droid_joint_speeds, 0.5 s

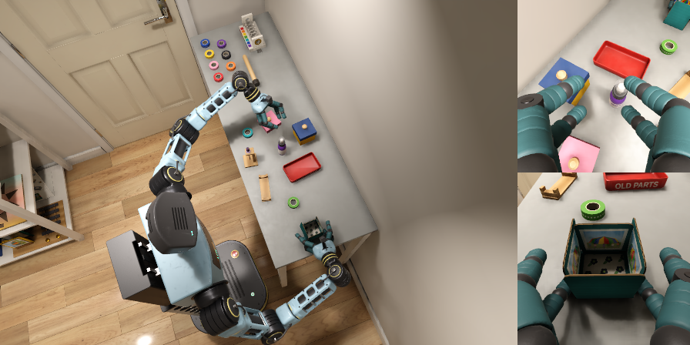R joints 18 20 -10 91 -100 85 -160, 489 -88 39, 6 86 -50, 100 -7 1, 112, tips 19 -66 131, 19 65 131, -19 43 131, -19 -41 132. L joints 37 55 -8 81 -84 89 -145, 551 357 188, 36 -64 -68, -88 -48 -1, 39, tips 19 28 131, 19 -27 131, -19 -27 131, -19 28 131. Torso joints 706. Base. Camera 245 -352 1492, 10 38 -92, 90 -43 -8

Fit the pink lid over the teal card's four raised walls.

[0.00, 0.00, 0.00, 0.00, 0.00, 0.00, 0.00, 0.00, 0.000, 0.000, 0.000, 0.000, 0.000, 0.000, 0.000, 0.000, 0.000, 0.000, 0.000, 0.000, -0.14, 0.04, 0.09, -0.45, -0.01, -0.23, -0.26, 0.64, 0.000, 0.000, 0.000, 0.000, 0.000, 0.000, 0.000, 0.000, 0.000, 0.000, 0.000, 0.000, 0.000, 0.000, 0.000, 0.000]
